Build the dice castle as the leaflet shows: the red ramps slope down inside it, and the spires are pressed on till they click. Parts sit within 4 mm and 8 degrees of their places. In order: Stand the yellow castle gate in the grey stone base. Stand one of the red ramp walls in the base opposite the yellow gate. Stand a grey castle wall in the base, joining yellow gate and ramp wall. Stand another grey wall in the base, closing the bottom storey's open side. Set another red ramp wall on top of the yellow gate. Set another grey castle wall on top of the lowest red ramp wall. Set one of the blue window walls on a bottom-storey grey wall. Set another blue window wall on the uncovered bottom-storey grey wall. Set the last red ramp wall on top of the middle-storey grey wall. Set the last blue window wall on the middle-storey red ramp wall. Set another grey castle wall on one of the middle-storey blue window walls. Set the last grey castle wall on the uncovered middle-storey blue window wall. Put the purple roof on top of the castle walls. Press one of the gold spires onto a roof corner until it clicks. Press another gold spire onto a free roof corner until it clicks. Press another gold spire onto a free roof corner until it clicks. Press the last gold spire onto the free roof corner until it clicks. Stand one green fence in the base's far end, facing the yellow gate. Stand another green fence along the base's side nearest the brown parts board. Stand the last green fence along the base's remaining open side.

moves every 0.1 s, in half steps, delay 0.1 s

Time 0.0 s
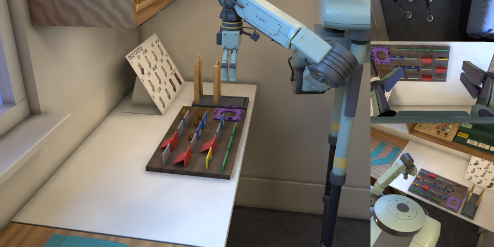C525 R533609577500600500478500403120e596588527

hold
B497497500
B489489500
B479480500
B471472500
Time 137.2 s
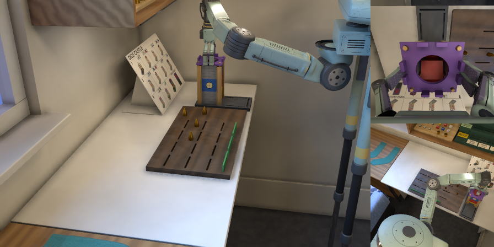C525 R524638709500600500477500403113e544596623

hold
hold
R500500500500500500510
hold
hold
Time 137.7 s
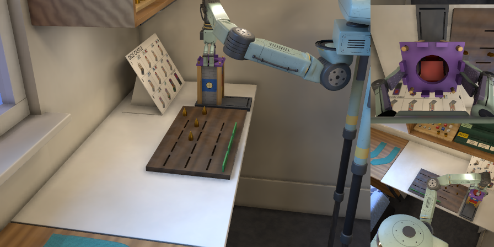C525 R524639709500600500477500403114e544596623

hold
R500488500
R500468500
R494450492500500500460
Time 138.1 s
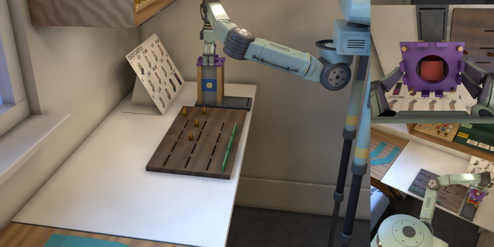C525 R524638709500600500477500403120e544596623

R485442480500500500460
R474454457500500500460
R457478434500500500460
R449500418500498500460
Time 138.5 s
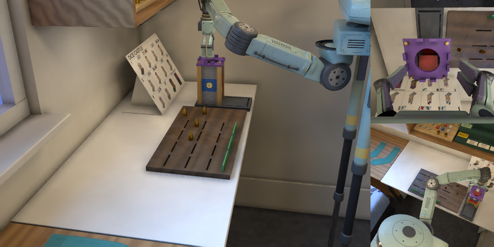C525 R521627704500600500477500403106e546592621

R450514411500500500460
R456524410500502500460
R466534412499506498460
R479552423499508498462
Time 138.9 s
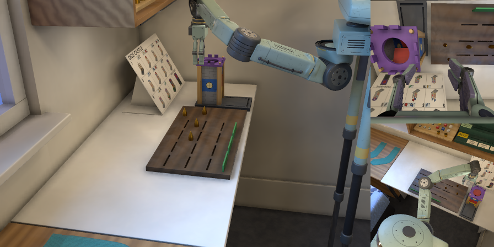C525 R511629686500600501477501403070e546594607

R496572444498512501500
R508588462498514501500
R518598477500516500500
R523598488500518500500
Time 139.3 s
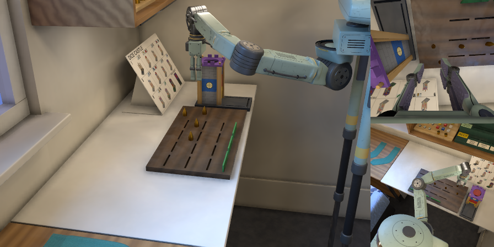C525 R509644673500600500469500405033e547603594

R527602491500520500500
R524586494500518500500
R520566494500516500500
R512542496500510500500
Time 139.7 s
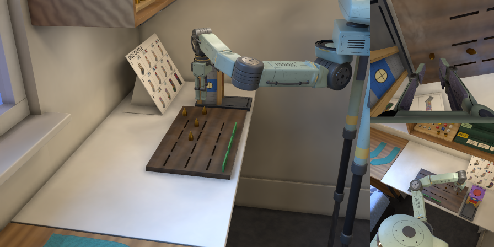C525 R514664671500600500456500410032e548613587

R505518497499504498500
hold
R500500500500500500500
hold
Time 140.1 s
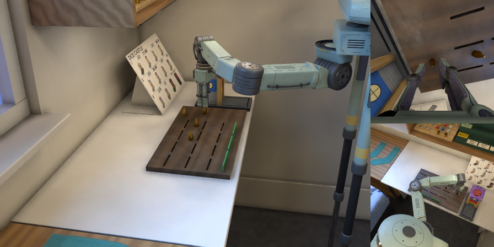C525 R516670670500600500452500412032e548616586

R498510501
R498528501
R498544501
R498550501
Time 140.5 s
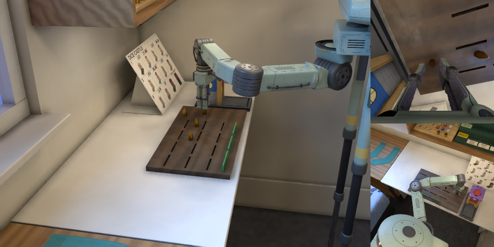C525 R515674671500600500452500412032e548618586

R498538501
R500518500
hold
hold
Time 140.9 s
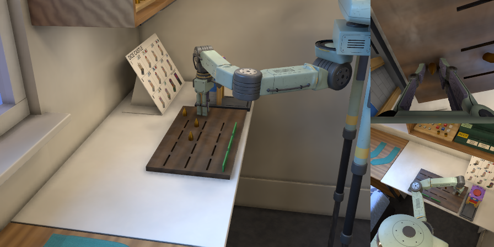C525 R515680671500600500452500412032e547621586

R500500500500500500468
hold
hold
hold
hold
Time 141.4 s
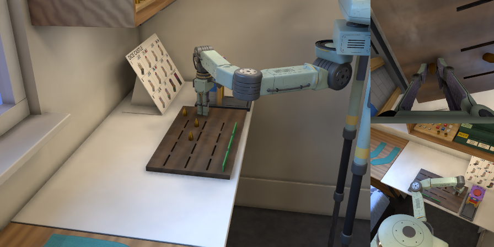C525 R515680671500600500452500412019e547621586

hold
hold
hold
R500486500
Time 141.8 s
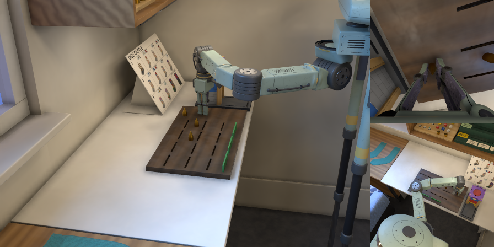C525 R515680671500600500452500412017e547621586

R500462500500502500500
R496432506500504500500
R493410513500506500500
R488396520500508500500
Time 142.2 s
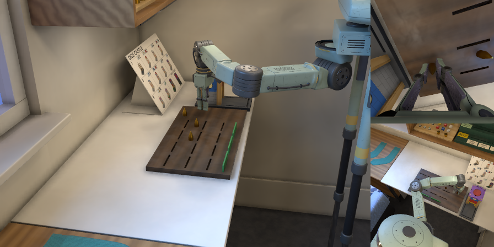C525 R515673671500600500450500413017e547618587

R489392526500512500500
R487396527500512500500
R487394527500512500500
R486394530500512500500
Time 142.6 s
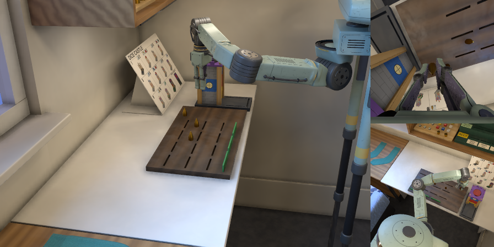C525 R512650676500600500444500417017e546606594

R488400538498514501500
R491424556498514501500
R496456581500512500500
R500486588500510500500
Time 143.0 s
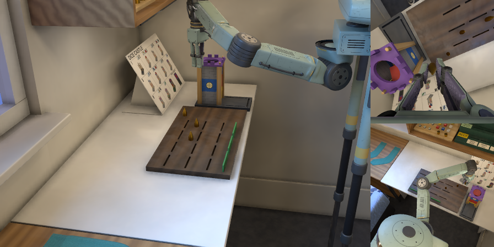C525 R510629684500600500436500423017e546596606

R503504575501508502500
R502508548
R502506521501502502500
hold
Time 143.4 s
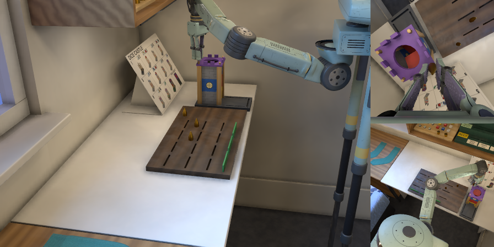C525 R510628700500600500432500427017e545595621

hold
hold
R500504500
R500510500
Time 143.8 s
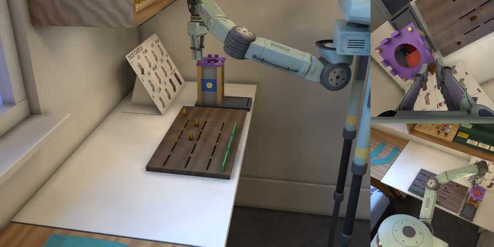C525 R510629700500600500432500427017e544595621

R500514500
R500514500
R500510500
hold
